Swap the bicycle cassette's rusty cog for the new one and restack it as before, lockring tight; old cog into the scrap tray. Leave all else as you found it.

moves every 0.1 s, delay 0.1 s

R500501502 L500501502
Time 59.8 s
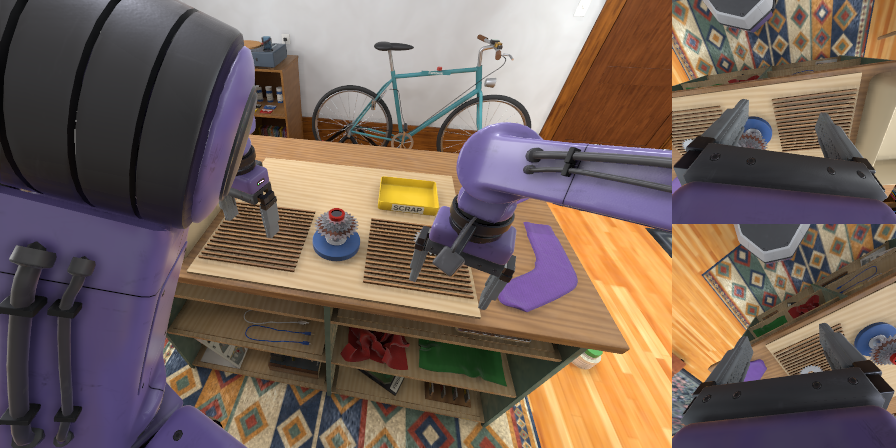C542 R546593323501600500412500548094e579516253 L460597363501600500412501548094e482512292 E529543

Le492492484
Le484489483
Le478487483
hold
hold
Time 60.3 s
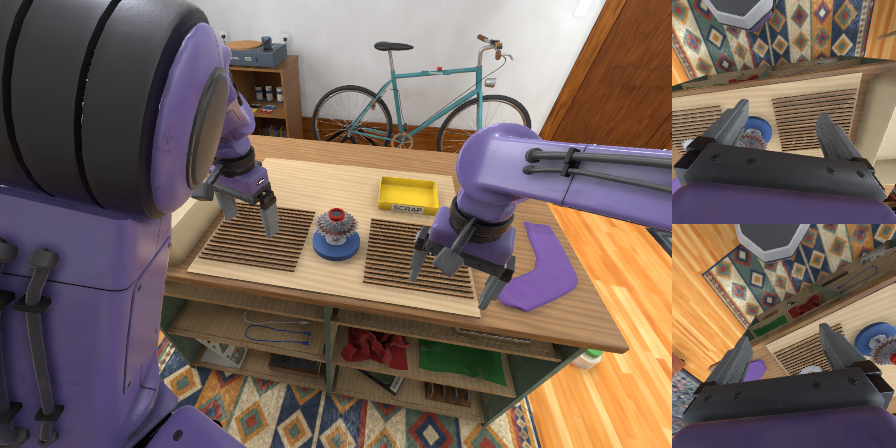C542 R546593322501600500412500548094e579516253 L460597363501600500412501548094e479510292 E529543

hold
hold
B501500501
B504500508
B509500521
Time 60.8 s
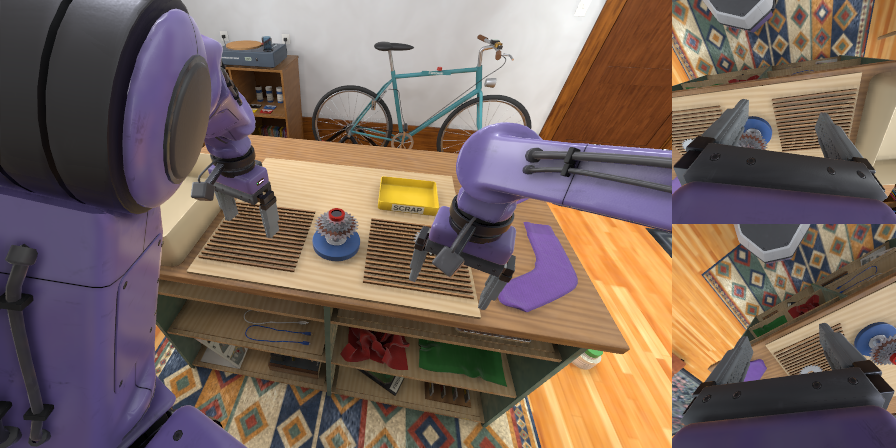C542 R546593323501600500412500548094e579516253 L460597363501600500412501548094e477509292 E529543

B516501536
L500502504 B522501548
B527501559
R500501504 L499501503 B532502569
R499501504 B534503574
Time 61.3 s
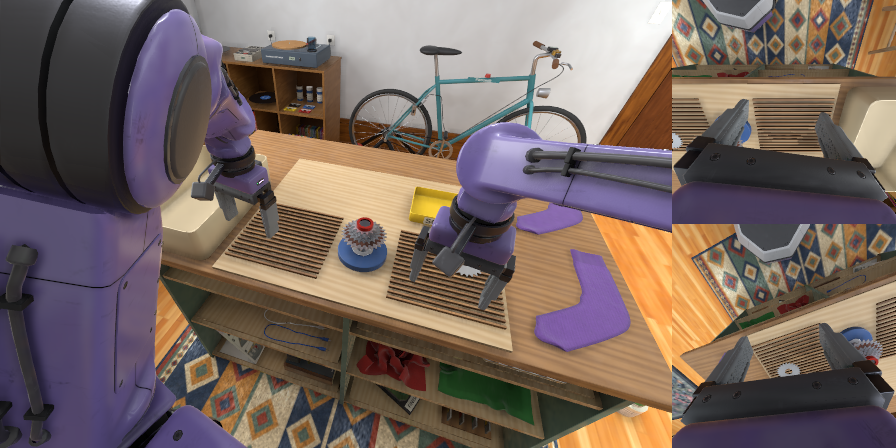C542 R546593323501600501412500548094e579516250 L460597363501600500412501548094e478509292 E529543

B536503577
B536503577
L500501501 B536503576
B534502575
B532502570
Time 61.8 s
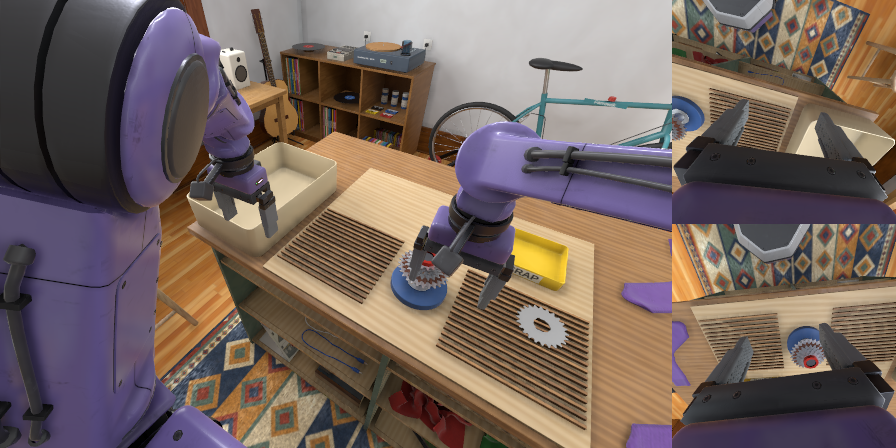C542 R545593323501600500412500548094e579516249 L460597362501600500412501548094e478509291 E529543

B529502563
B526502556
R498497489 B519501541
L496496489 B513501528
B507500516
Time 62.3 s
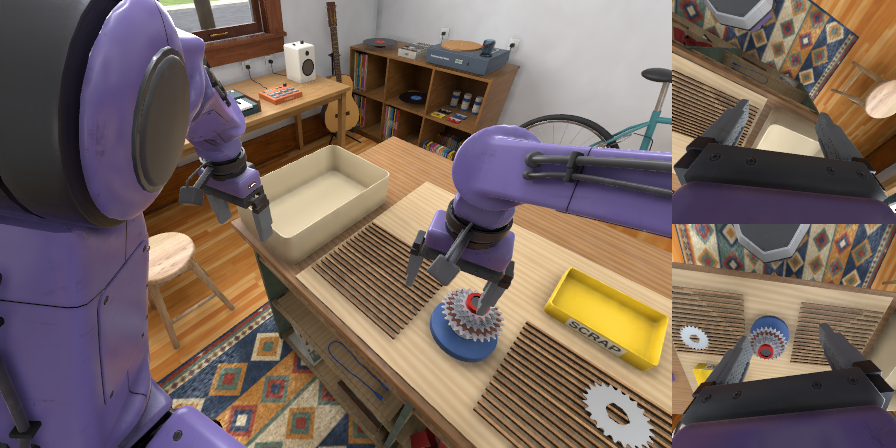C543 R543593318500600500412500548094e575515244 L457597358501600500412501548094e473508283 E529543

R502503502 L502503503
hold
hold
hold
hold
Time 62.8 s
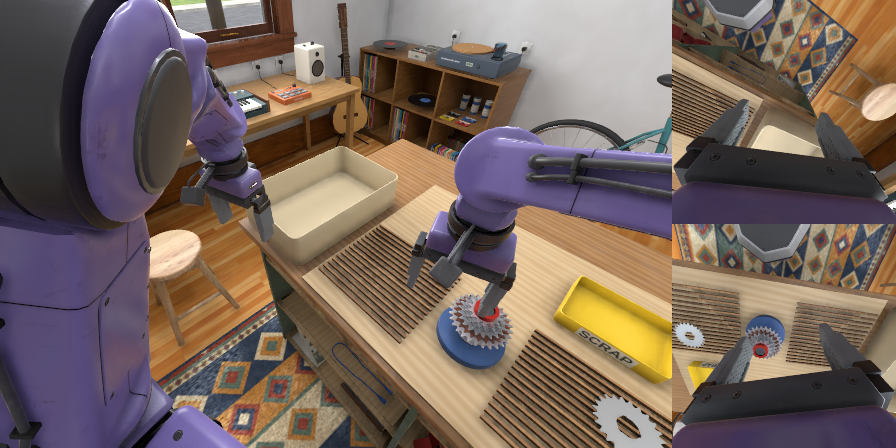C543 R543593318501600500412500548094e576515245 L458597358501600500412501548094e474509283 E529543

hold
hold
hold
L502500499
hold
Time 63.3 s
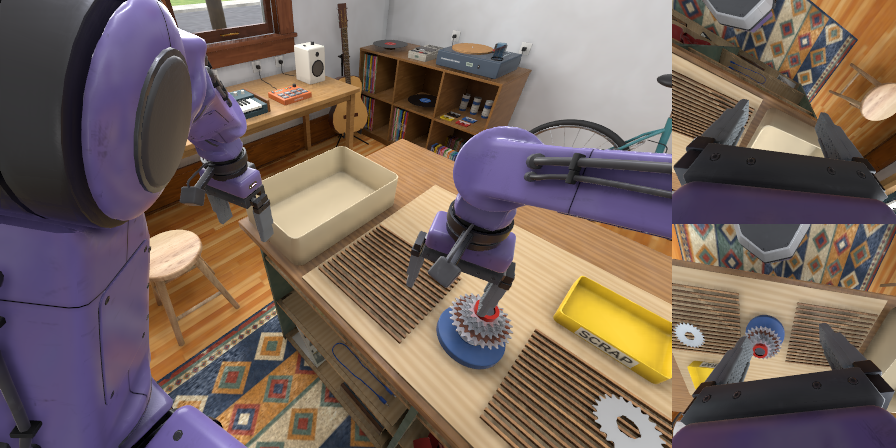C543 R543593318501600500412501548094e576515245 L458597358501600500412501548094e474509283 E529543

R501501500
hold
hold
E491502
E467508
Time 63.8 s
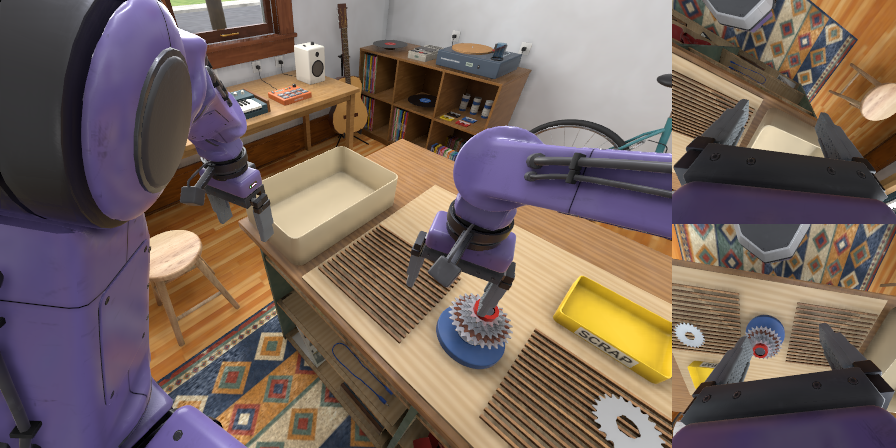C543 R543593318501600500412501548094e576515245 L457597358501600500412501548094e474509283 E529543

E435515
E409522
E401523
E416520
E446512
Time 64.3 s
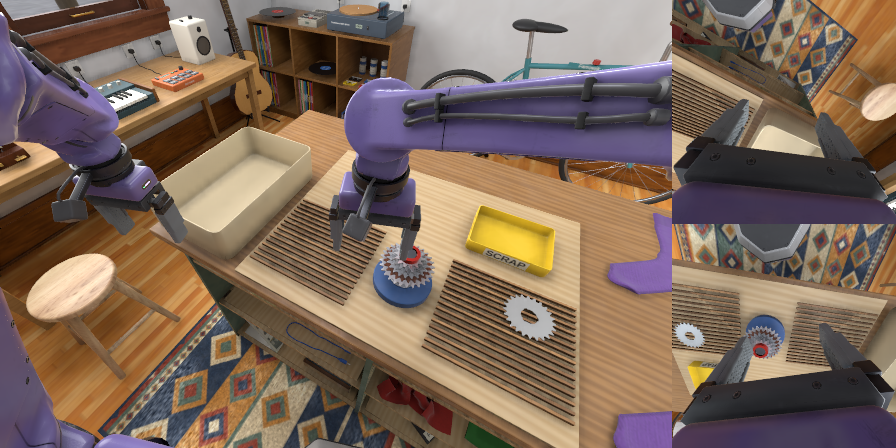C548 R510592328501600500401500513094e568514272 L416596335501600500401501513094e458507271 E508548

hold
hold
hold
hold
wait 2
R503502502500505500500 L506501503500504500500
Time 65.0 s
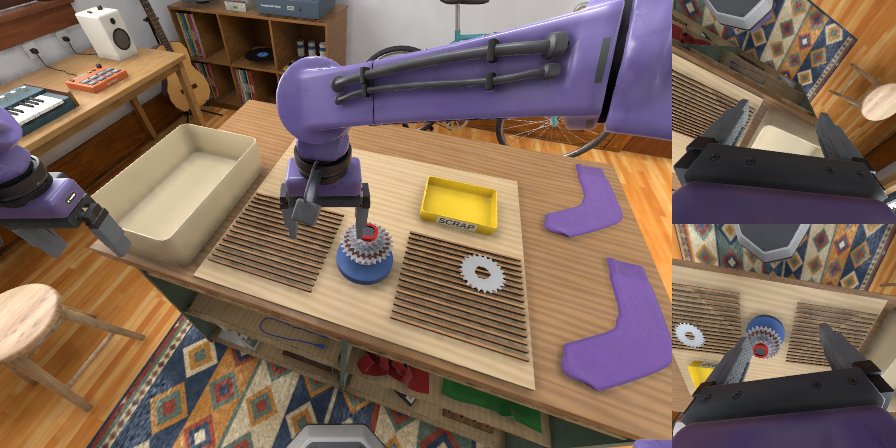C550 R498592329500600501400500500094e562513281 L403596323501600501400501499094e454507266 E500550

R505502506499511500500 L514501508499509501500
R510501512499523501500 L527501516499519501500
R515501518500535501500 L539501522500527501500
R521501525500549500500e491496492 L547501527500533500500
R525502530500559500500e487497493 L551501529500535500500
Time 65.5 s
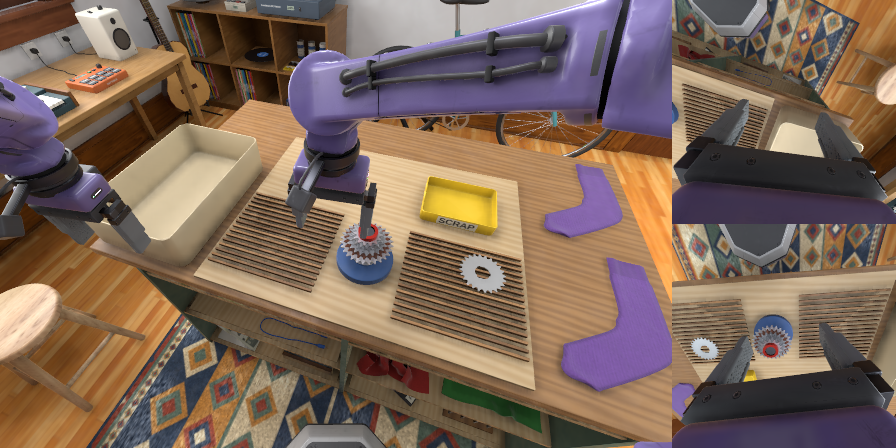C550 R501592333500600500404500527094e561512280 L412596328500600500402500521094e455507265 E500550

R527503534500565500500e484499496 L552501530500536500500e496499500
R528507535500567500500e482501498 L553502531500537499500e492499503
R527518534501565500500e481504504 L553501531500537499500
R525531531501560500476 L552503531500537499500
R520543525501549500500 L553511530500537499500e490505517
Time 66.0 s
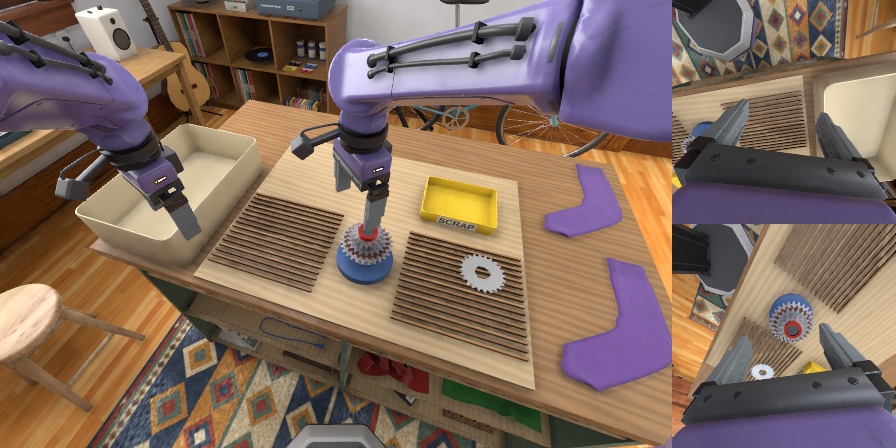C550 R512595347500600500464500593089e554513279 L434596341500600499426500567094e455508267 E500550

R516549519500537500500 L553522530501537500500e490509523
R510547512500522500500 L551534530501536499500e494514529
R505539506500511499500 L547542528501533499500
R502525502 L537538521500526499500
R501513500 L526529514500517500500
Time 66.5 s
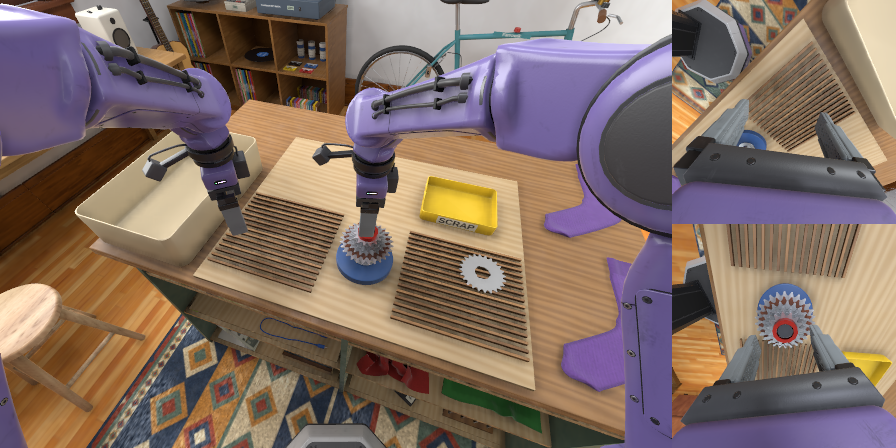C550 R517612353500600499505501600070e548518285 L454606353500600500469500595094e453512277 E500550

L513516507501509500500
L506508503
hold
R500501500 L500502500
hold
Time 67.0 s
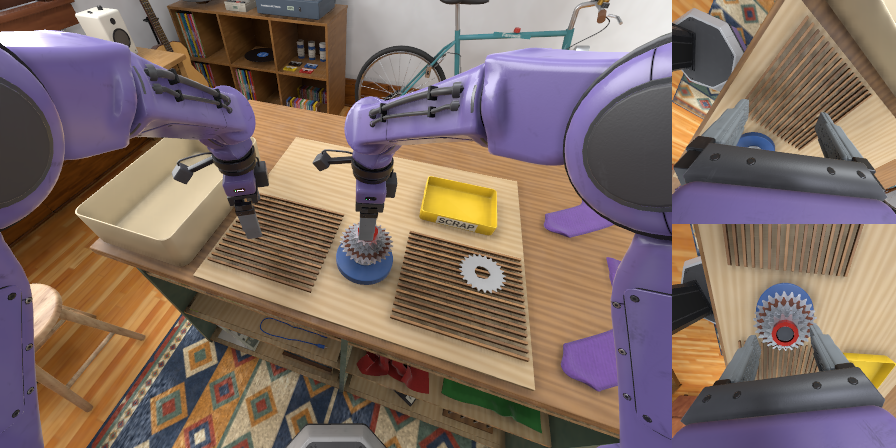C550 R517614353501600500506500600070e547519287 L459612356500600500480500598094e454516283 E500550

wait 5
R501502500 L500502500
hold
hold
hold
R504505500500501501486
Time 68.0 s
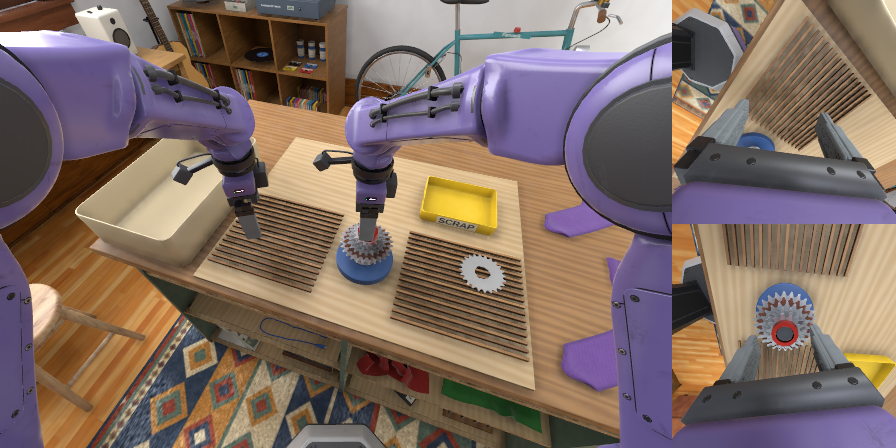C550 R517614353500600500506500600070e547519287 L459612355500600500480500598094e454516283 E500550

R506509500
R507516500
R505521500
R503522500
R501518500
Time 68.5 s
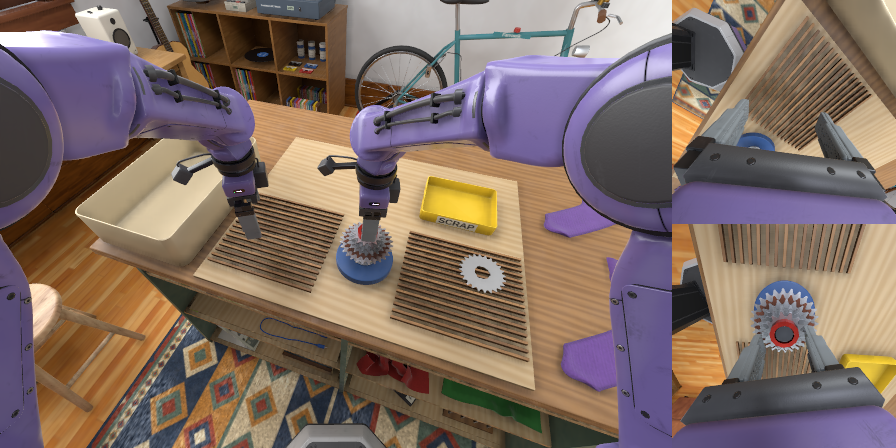C550 R518618353500600500506500600056e548520288 L459612355500600500480500598094e454516283 E500550

R500511500
hold
L501501500
hold
hold
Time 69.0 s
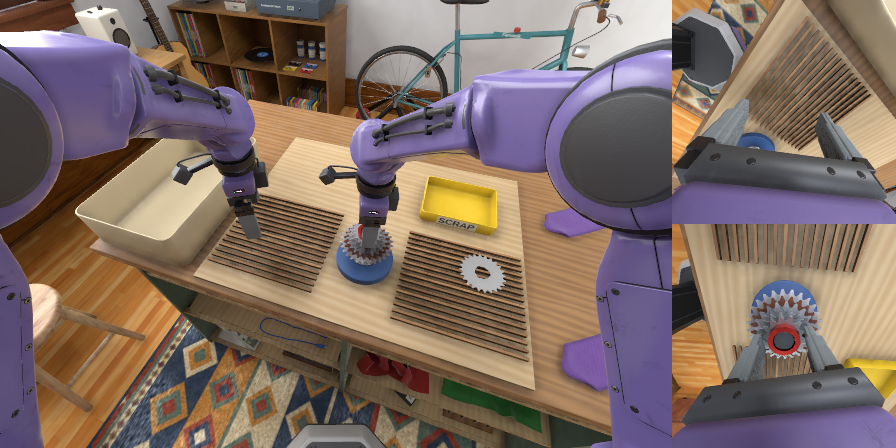C550 R519622353500600500506500600056e547522289 L459612355500600500480500598094e454516283 E500550

R500502500501500500469
hold
hold
R501501500500498500500
R501501500500489500500
R501501500500476500500
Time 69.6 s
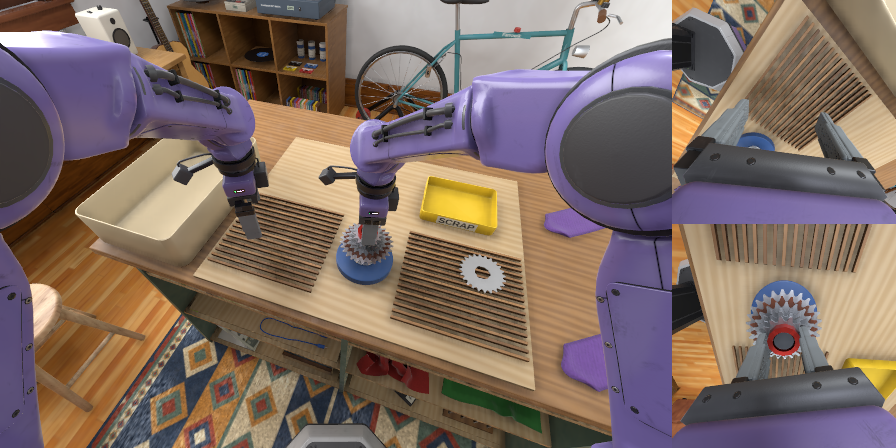C550 R519622353500600500506500600041e547522289 L459612355500600500480500598094e454516283 E500550

R501501500500458500500
R501501500500444500500e526502508
R501501500500435500500
R501501500500431500500
R501501500500430500500e532508511
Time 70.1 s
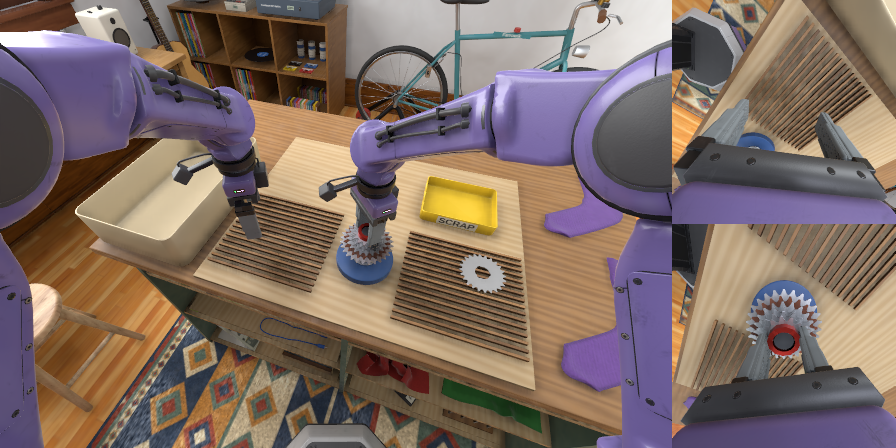C550 R519622353500600500451500587041e554523292 L459612355500600500480500598094e454516283 E500550

R501501500500430500500
R501501500500430500500
R501501500500430500500e531514511
R501501500500430500500
R501501500500430500500
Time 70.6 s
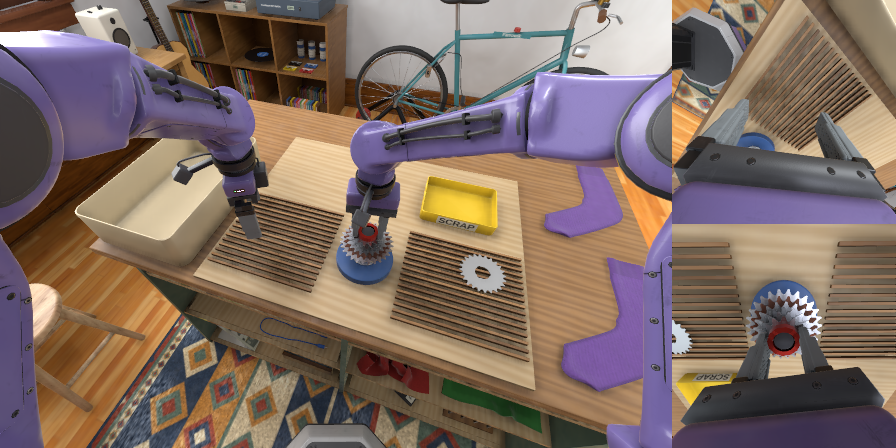C550 R519622353500600500400500505041e566527297 L459612355500600500480500598094e454516283 E500550

R501501500500430500500e526518510
R501501500500430500500
R501501500500430500500e523521509
R501501500500430500500
R501501500500430500500e520522507
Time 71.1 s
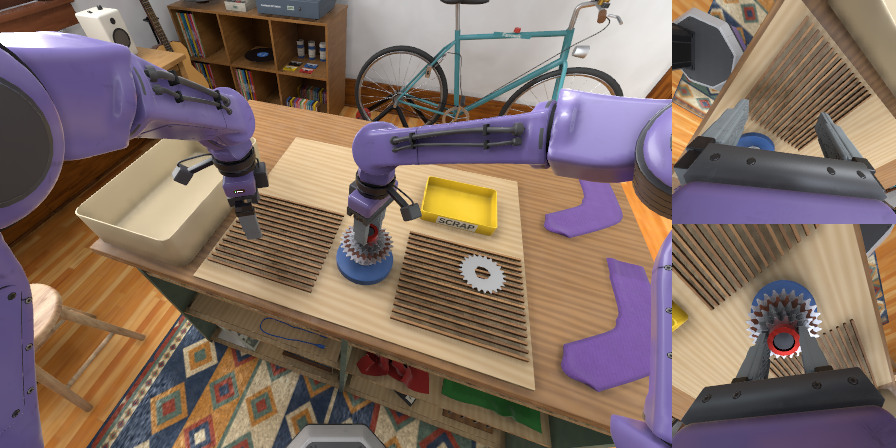C550 R519622353500600500443500418041e576536302 L459612355500600500480500598094e454516283 E500550

R501501500500430500500
R501501500500430500500
R501501500500430500500e514521506
R501501500500430500500
R501501500500430500500
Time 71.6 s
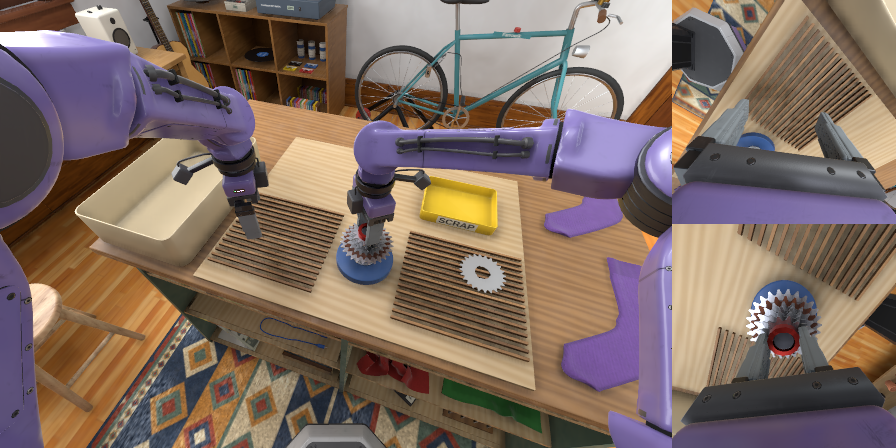C550 R519622353500600500539500408041e583545305 L459612355500600500480500598094e454516283 E500550

R501501500500430500500e511521504
R501501500500430500500
R501501500501430500500
R501501500500432500500e507520503
R501501500500441500500
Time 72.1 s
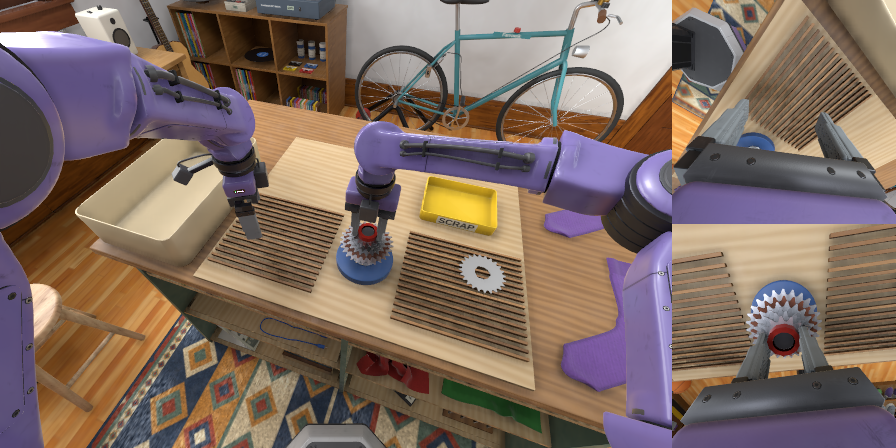C550 R519622353500600500599500483041e587554307 L459612355500600500480500598094e454516283 E500550

R501501500500453500500
R501501500500471500500
hold
hold
hold
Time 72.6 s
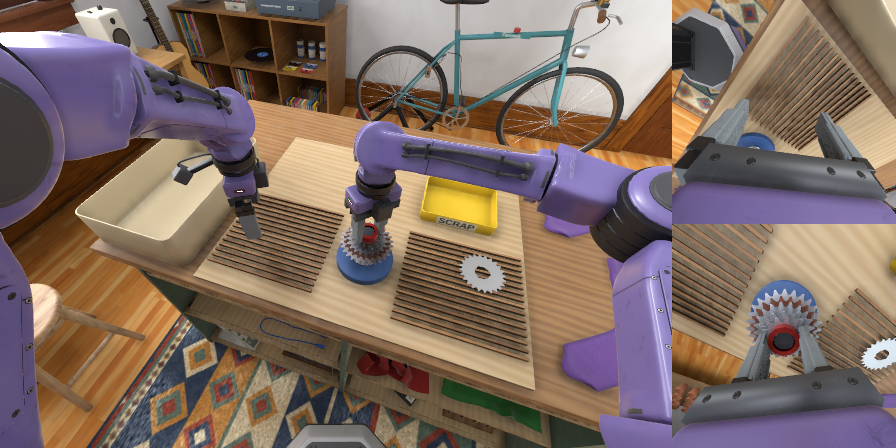C550 R519622353500600500590500543041e589560308 L459612355500600500480500598094e454516283 E500550

hold
R501501500500511500514
R501501500500524500500
R500501500500543500500e497487498
R499501500500556500500
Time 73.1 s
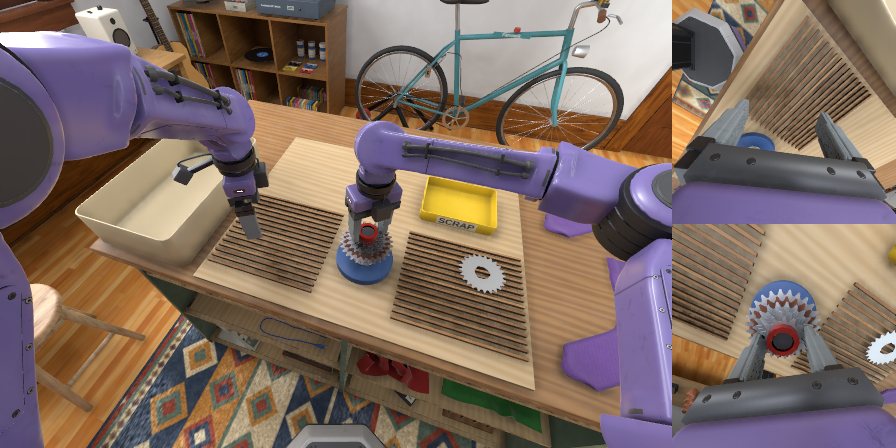C550 R519622353500600500595500530055e589559307 L459612355500600500480500598094e454516283 E500550

R499501500500566500500
R500501500500569500500e493476495
R501501500500570500500
R501501500500570500500e492477494
R501501500500570500500
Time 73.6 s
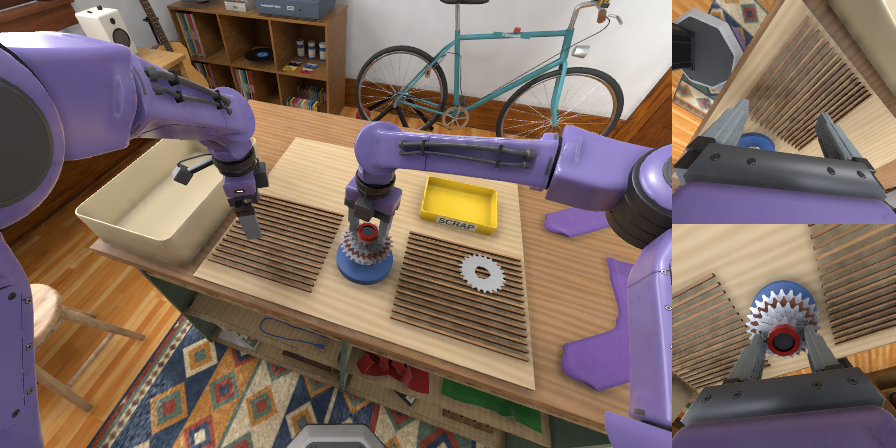C550 R519622353500600500581500441055e586551306 L459612355500600500480500598094e454516283 E500550

R500501500500570500500
R500501500500570500500e488476493
R500501500500570500500
R500501500500570500500
R500501500500570500500e483476491
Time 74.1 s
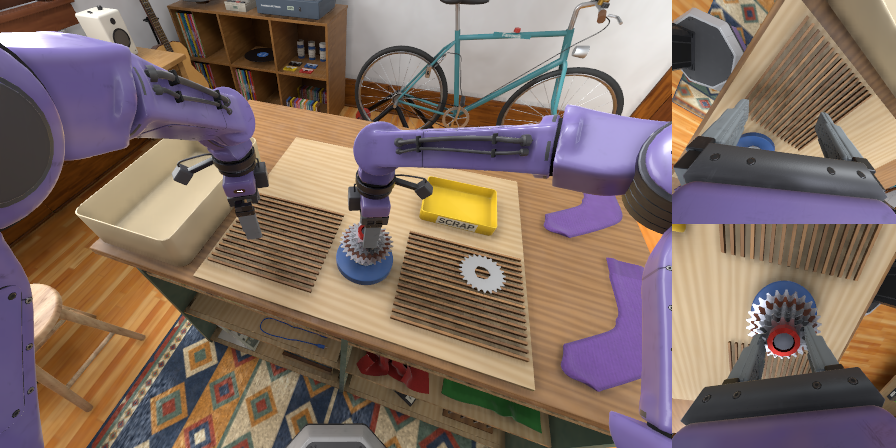C550 R519623353500600500493500400055e581542304 L459612355500600500480500598094e454516283 E500550

R500500500500570500500
R501500500500570500500
R501501500500570500500e479478488
R501501500500570500500
R500501500500570500500
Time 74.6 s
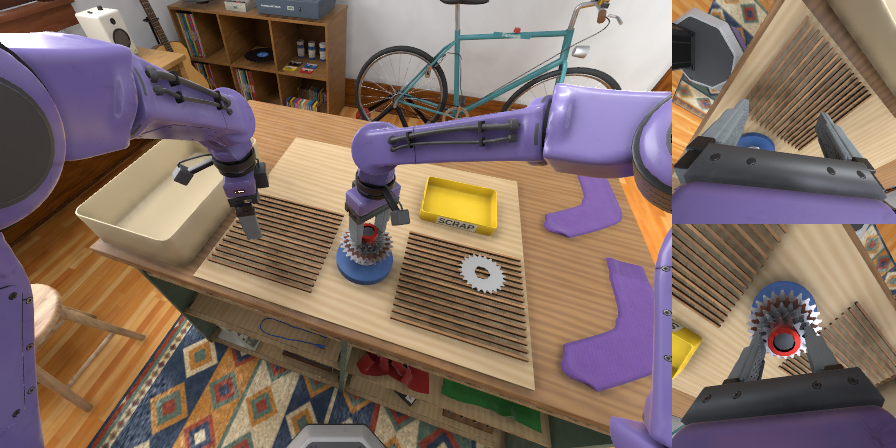C550 R519622353500600500412500452055e573532300 L459612355500600500480500598094e454516283 E500550

R500501501500570500500e476482487
R500501501500570500500
R500501500500570500500
R501501500500570500500
R501501500501570500500e473487486
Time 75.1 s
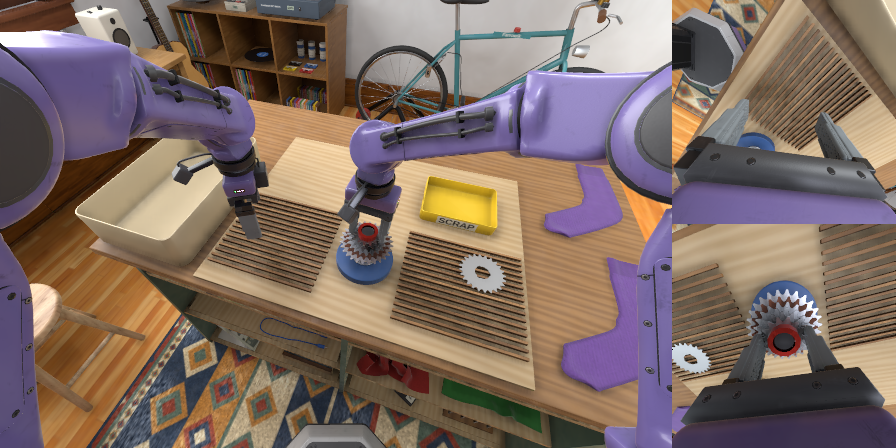C550 R519622353500600500413500549055e562526295 L459612355500600500480500598094e454516283 E500550

R500501500501570500500
R500501500500568500500
R500501501500558501500
R500501501500546501500
R501501500500528500500
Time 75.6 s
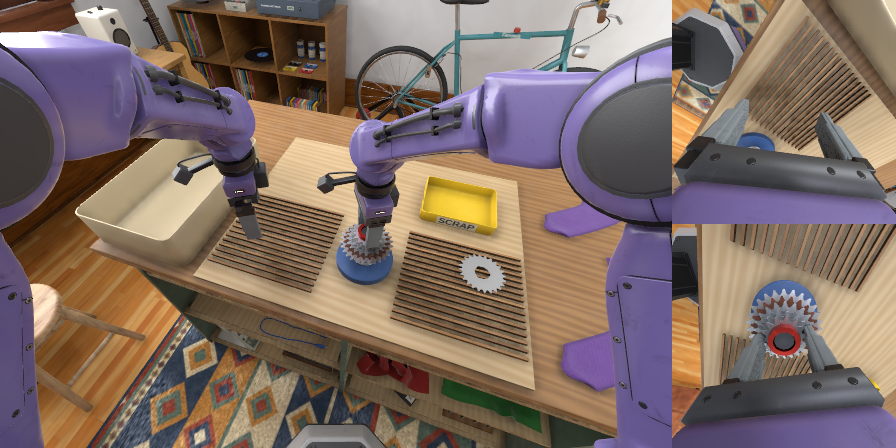C550 R519622353500600500489500599055e550522291 L459612355500600500480500598094e454516283 E500550

R501501500500514500500
R501501500
hold
hold
R500501500500500500469
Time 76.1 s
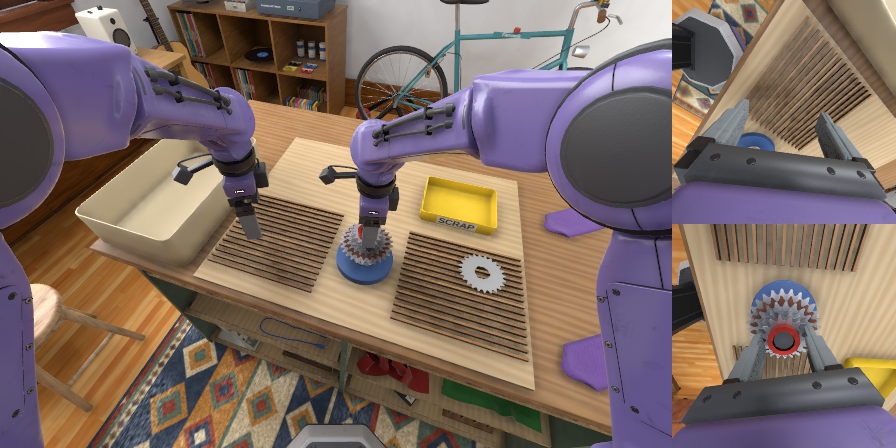C550 R519622353500600500507500600055e547522289 L459612355500600500480500598094e454516283 E500550

hold
hold
hold
R500501500500498500500
R500501500500488500500
R500501500500476500500
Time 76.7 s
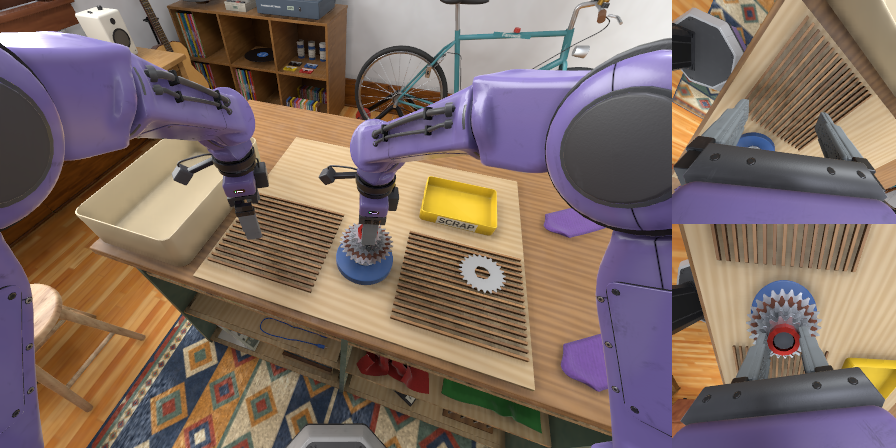C550 R519622353500600500506500600041e547522289 L459612355500600500480500598094e454516283 E500550

R500501500500458500500e521501506
R500501500500444500500
R500501500500435500500
R500501500500431500500
R500501500500430500500e533508511
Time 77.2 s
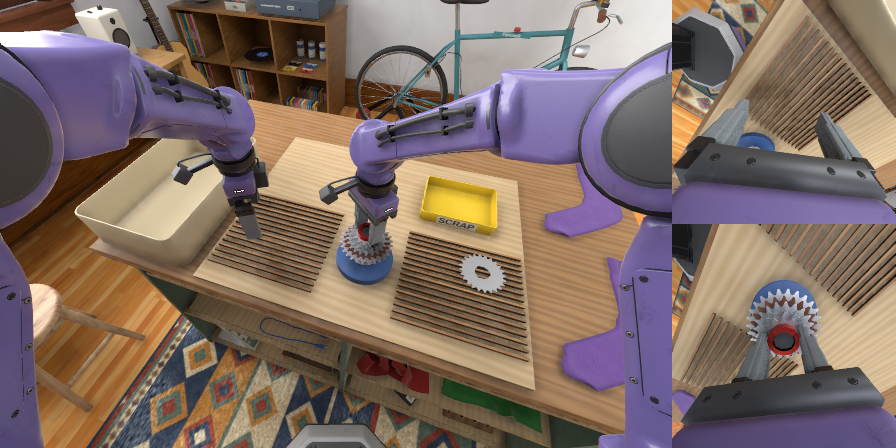C550 R519622353500600500442500581041e554523292 L459612355500600500480500598094e454516283 E500550

R500501500500430500500
R501501499500430500500
R501501499500430500500
R501501499500430500500e530516511
R501501499500430500500
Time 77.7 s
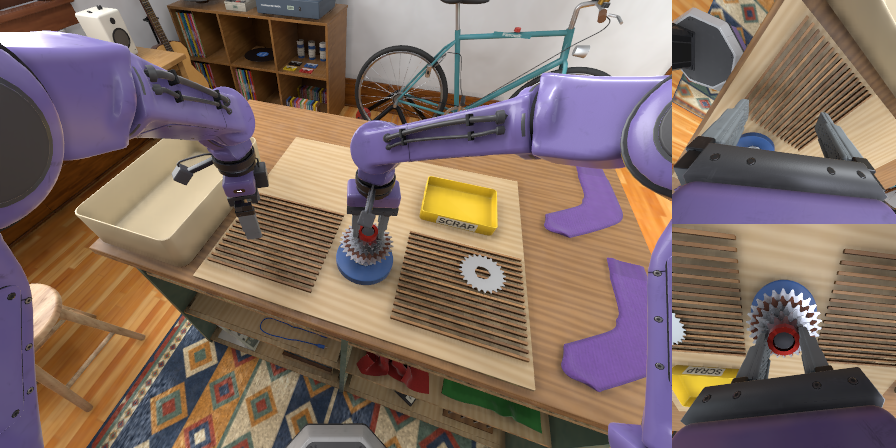C550 R519622353500600501400500494041e566527297 L459612355500600500480500598094e454516283 E500550

R501501499500430500500
R501501499500430500500e524521510
R501501499500430499500
R501501500500430499500
R501501500500430499500e518522508
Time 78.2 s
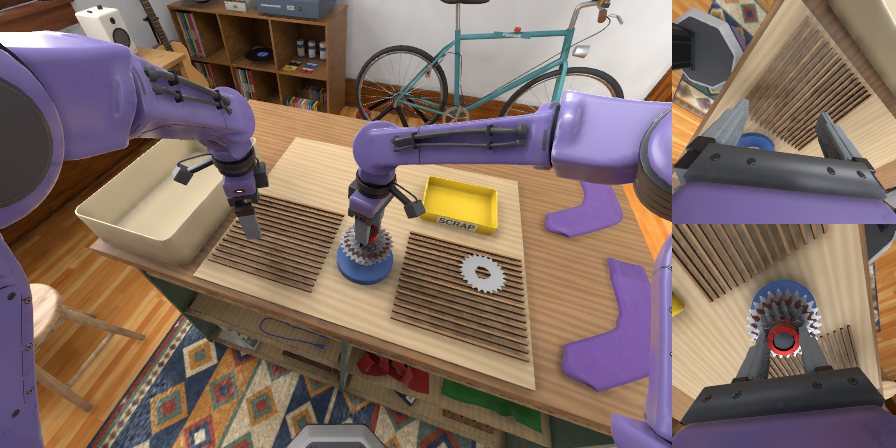C550 R519622353500600500451500413041e577536301 L459612355500600500480500598094e454516283 E500550

R501501500500430499500
R501501500500430500500
R501501500500430500500e514521506
R501501500500430500500
R501501500500430500500
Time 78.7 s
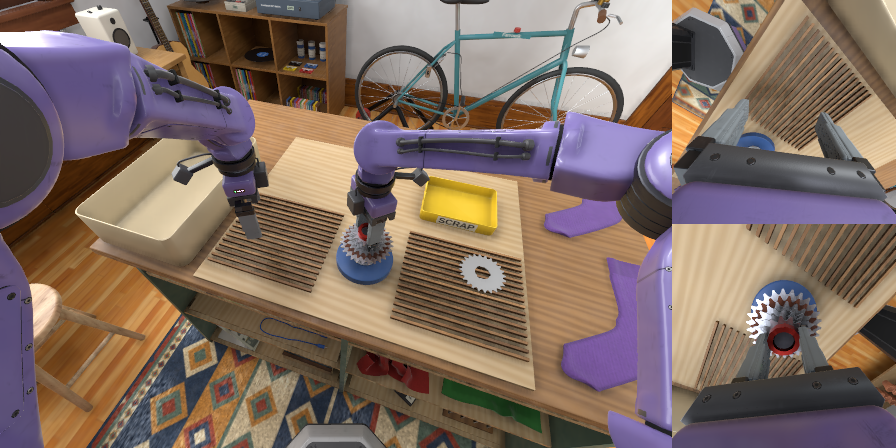C550 R519622353500600500548500412041e584545305 L459612355500600500480500598094e454516283 E500550

R501501500500430500500e510521504
R501501500500430500500
R501501500500430500500e509521503
R501501500500432500500
R501501500500441500500e505517503
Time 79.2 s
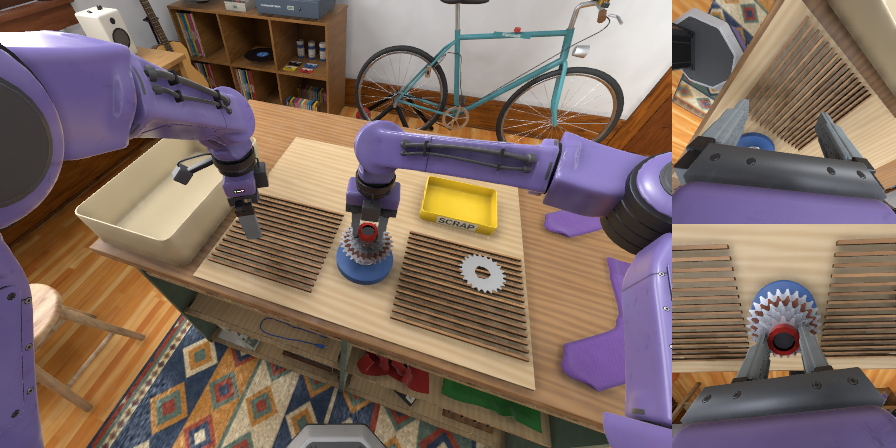C550 R519622353500600500600500493041e588554307 L459612355500600500480500598094e454516283 E500550

R501501500500454500500
R501501500500471500500
hold
hold
hold
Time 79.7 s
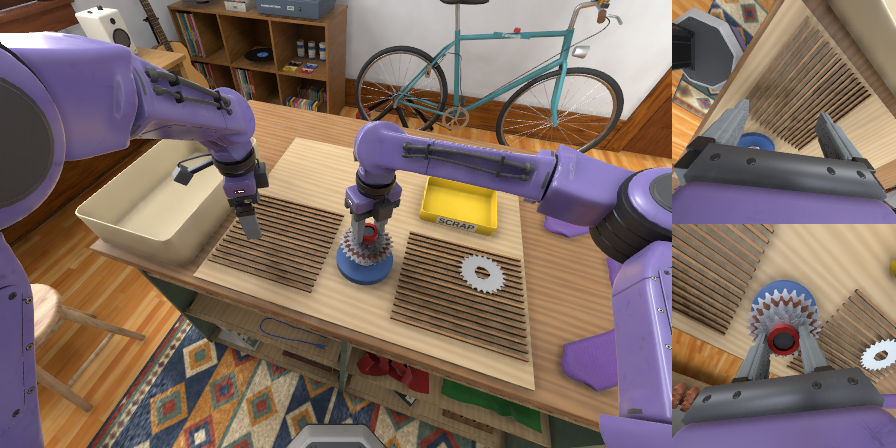C550 R519622353500600500590500544041e589560308 L459612355500600500480500598094e454516283 E500550

hold
R501501500500511500514
R501501500500524500500
R500501500500543500500e498486497
R499501500500556500500
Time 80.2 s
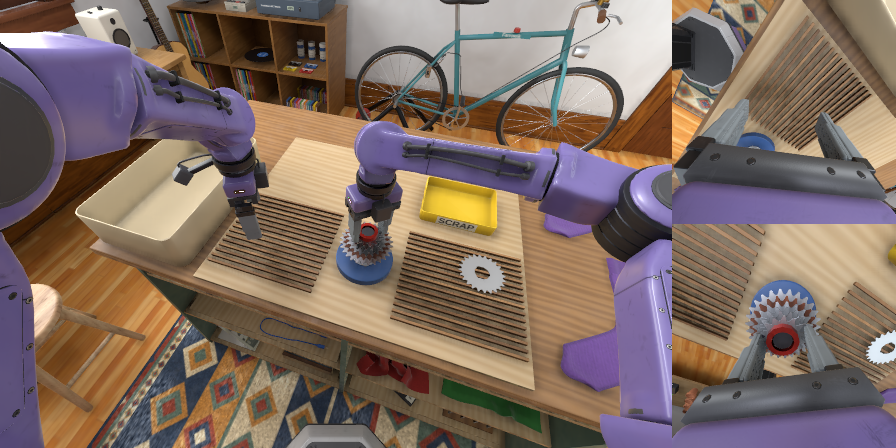C550 R519622353500600500595500530055e589559308 L459612355500600500480500598094e454516283 E500550

R500502500500565500500
R500501501500569500500e493476495
R500501500500570500500
R500501500500570500500e491477495
R501501500500570500500
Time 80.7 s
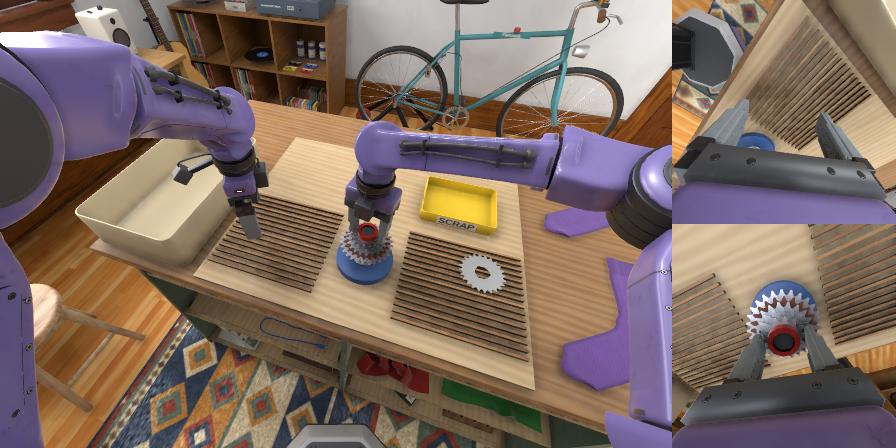C550 R519622353500600500581500441055e586551306 L459612355500600500480500598094e454516283 E500550

R501501500500570500500e489476493
R501500500500570500500
R500500500500570500500e487477492
R500500500500570500500
R500501500500570500500
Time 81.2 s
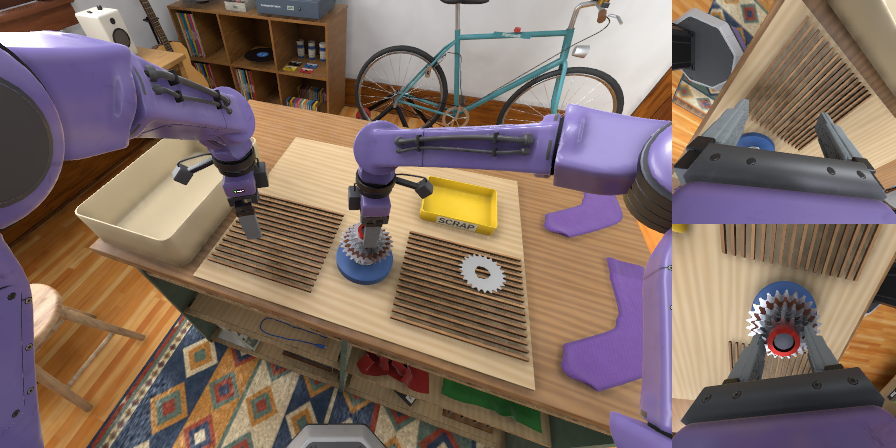C550 R519622353500600500493500400055e581542304 L459612355500600500480500598094e454516283 E500550

R500501501500570500500e482476490
R500501501500570500500
R500501500500570501500
R501501500500570501500e478479488
R501501500500570500500
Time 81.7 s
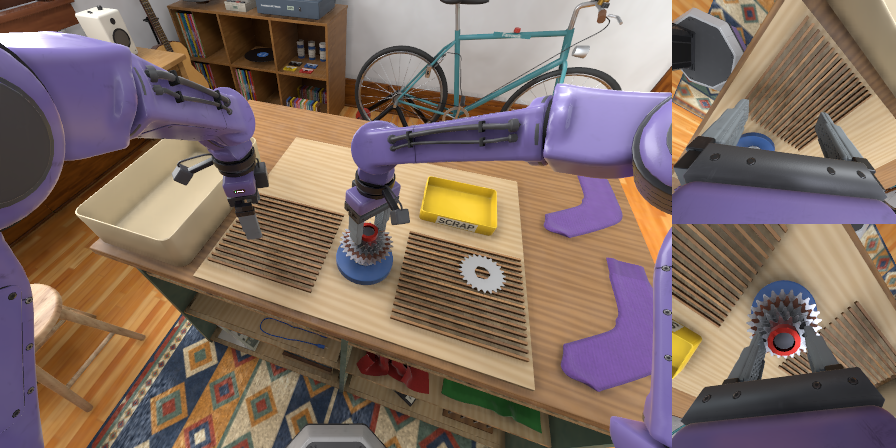C550 R519622353500600500412500452055e573533300 L459612355500600500480500598094e454516283 E500550

R501501500500570500500e476482488
R500501500500570500500
R500501500500570500500
R500501500500570500500
R501501501500570500500e472488486
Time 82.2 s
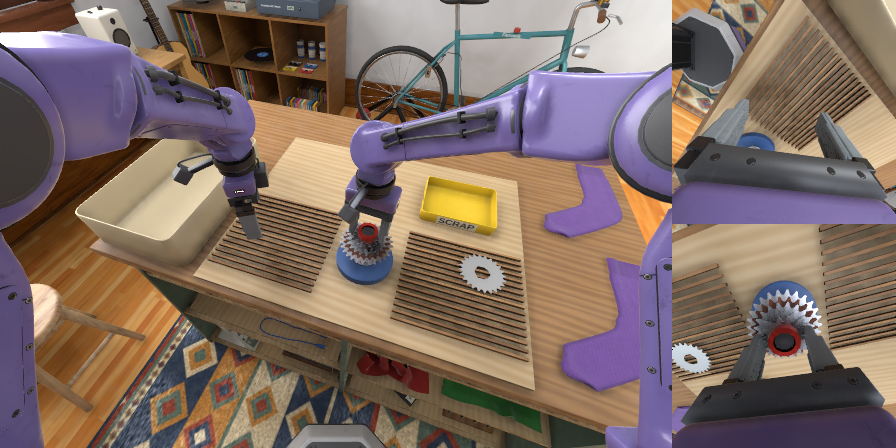C550 R519622353500600500413500549055e562526296 L459612355500600500480500598094e454516283 E500550

R500501500500570500500
R500501500500568500500
R500501500500559500500
R501501500500546500500
R501501500501528500500e492497494
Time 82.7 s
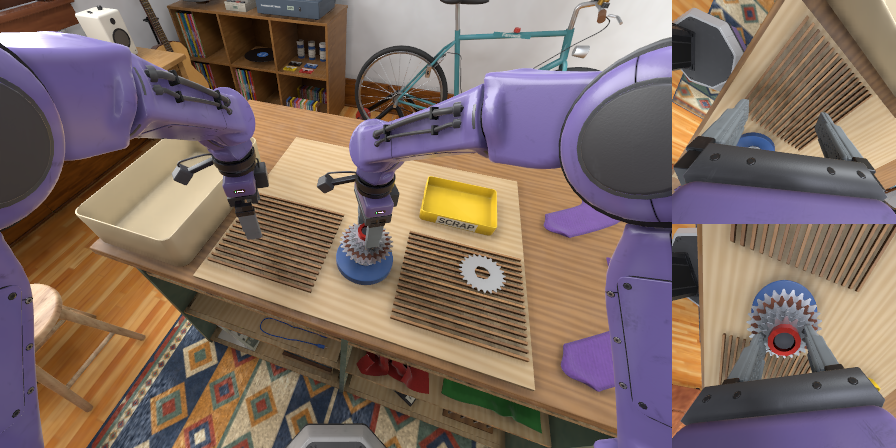C550 R519622353500600500489500599055e550522290 L459612355500600500480500598094e454516283 E500550

hold
hold
hold
hold
R500501500500500500469
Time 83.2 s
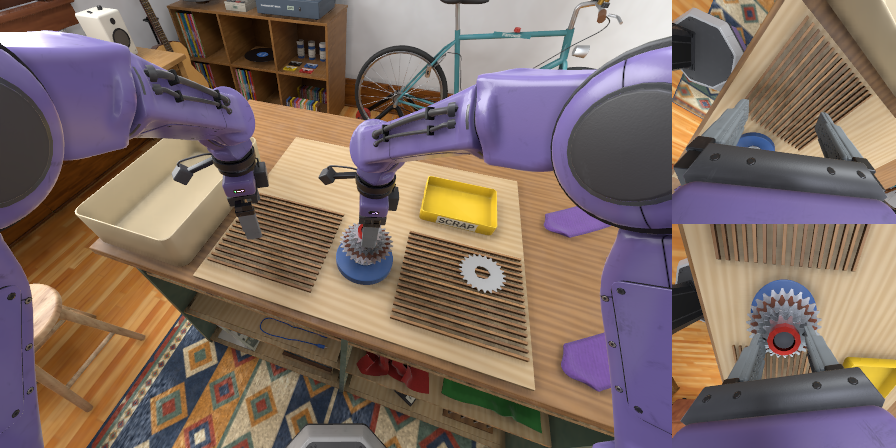C550 R519622353500600501507499600055e548522289 L459612355500600500480500598094e454516283 E500550

hold
hold
R500501500
R500501500500498500500
R500501500500489500500
R500501500500476500500
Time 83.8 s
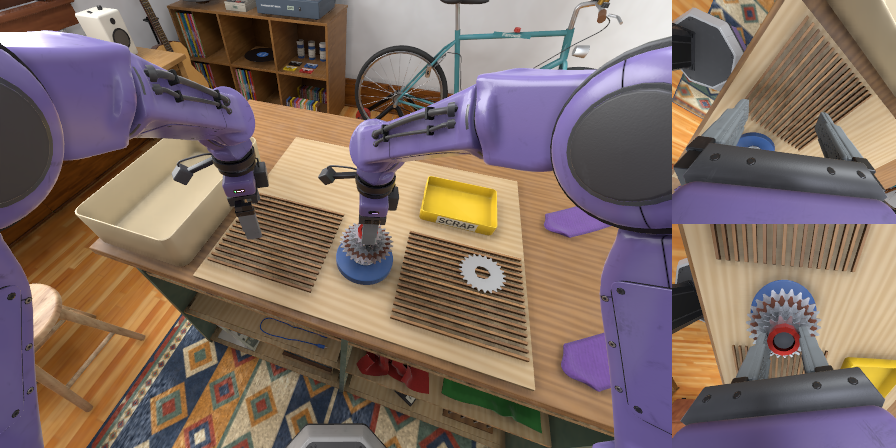C550 R519622353500600501506499600041e548522289 L459612355500600500480500598094e454516283 E500550

R500501500500458500500
R500501500499444500500
R500501500499435500500
R500501500499431500500e532507512
R500501499499430500500
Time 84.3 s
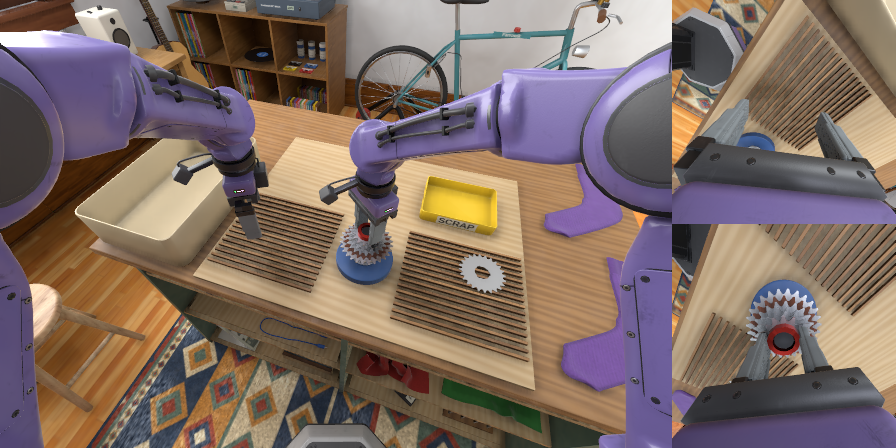C550 R519622353500600501442499581041e554523292 L459612355500600500480500598094e454516283 E500550

R500501499499430500500
R500501499499430500500e531513511
R501501499499430500500
R501501499500430499500e530518511
R501501499500430499500
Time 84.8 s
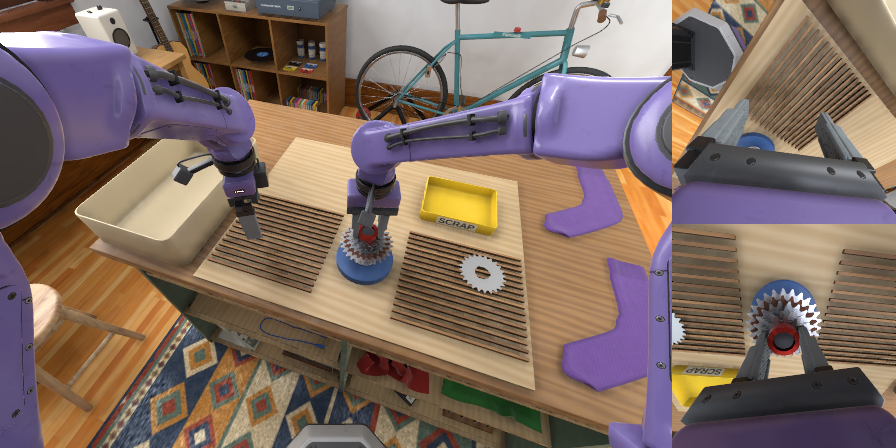C550 R519622353500600501400500494041e567528297 L459612355500600500480500598094e454516283 E500550

R501501499500430499500
R501501499500430499500
R501501499500430499500e521520509
R501501499500430499500
R501501500500430499500
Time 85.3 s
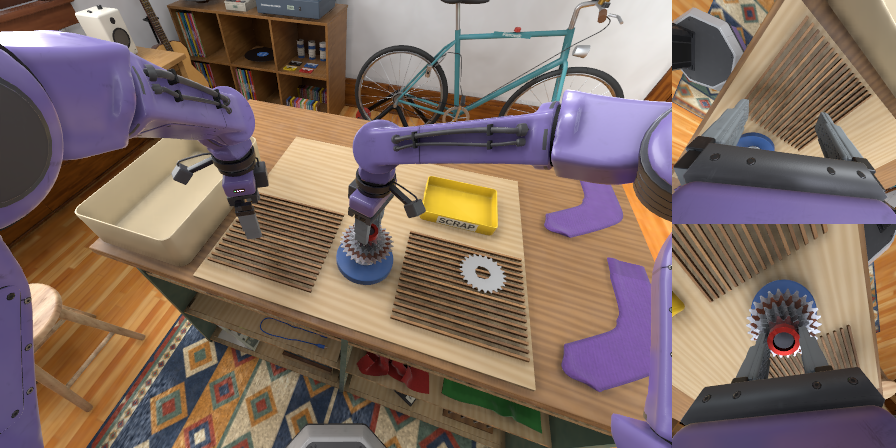C550 R519622353500600500451500413041e577536301 L459612355500600500480500598094e454516283 E500550

R501501500500430499500e517522507
R501501500500430500500
R501501500500430500500
R501501500500430500500e513522505
R501501500500430500500
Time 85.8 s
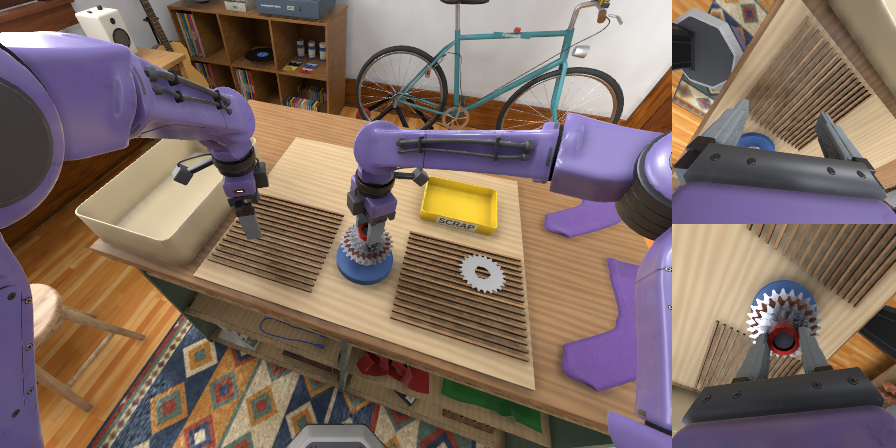C550 R518622353500600500548500412041e584546305 L459612355500600500480500598094e454516283 E500550

R501501500500430500500
R501501500500430500500e509519503
R501501500500430500500
R501501501500432500500e507520503
R501501501500441500500
